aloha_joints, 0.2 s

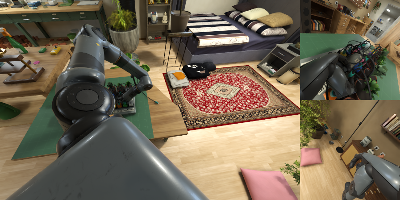R joints 134 94 -131 122 -91 106 -40, 389 -340 297, -1 0 -100, -20 -98 0, 28, tips 17 16 108, 27 77 109, 6 44 75, -13 40 67. L joints 71 79 -118 90 -96 92 72, 290 518 60, -11 86 -50, 92 28 26, 8, tips 19 -29 107, 25 -63 108, 6 -44 76, -13 -40 68. Torso joints 620. Base. Head 43 54. Camera 101 47 625, 43 40 -81, 68 -73 0
[1.246, 1.373, -2.065, 1.578, -1.672, 1.610, 1.252, 0.09, 0.019, -0.029, 0.107, 0.025, -0.063, 0.108, 0.006, -0.044, 0.076, -0.013, -0.040, 0.068, 2.347, 1.643, -2.286, 2.122, -1.580, 1.845, -0.697, 0.29, 0.017, 0.016, 0.108, 0.027, 0.077, 0.109, 0.006, 0.044, 0.075, -0.013, 0.040, 0.067, 0.620, 0.000, 0.000, 0.000, 0.752, 0.951]

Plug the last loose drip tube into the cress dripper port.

[1.236, 1.332, -2.070, 1.544, -1.668, 1.632, 1.262, 0.00, 0.019, -0.043, 0.102, 0.024, -0.051, 0.103, 0.006, -0.043, 0.073, -0.013, -0.040, 0.065, 2.345, 1.632, -2.284, 2.114, -1.574, 1.843, -0.696, 0.29, 0.017, 0.016, 0.108, 0.026, 0.077, 0.108, 0.006, 0.044, 0.075, -0.013, 0.040, 0.067, 0.619, 0.000, 0.000, 0.000, 0.751, 0.951]
